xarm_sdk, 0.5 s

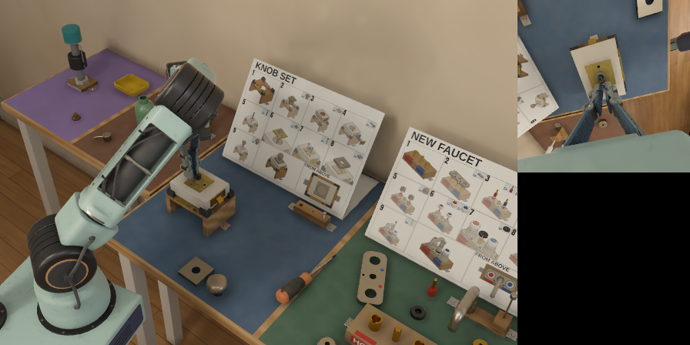R 512 26 939, 1 0 -100, -97 23 -1, 8. Base. Camera -475 -615 1963, 68 31 -66, 42 -91 1
arm.set_servo_cartesian([512.4, 25.6, 938.8, -179.6, 0.2, -103.5])
arm.set_gripper_position(48)
base.move(0.0, 0.0, 0.0)

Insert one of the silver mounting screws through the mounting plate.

arm.set_servo_cartesian([512.3, 26.4, 937.1, -179.6, 0.2, -103.5])
arm.set_gripper_position(0)
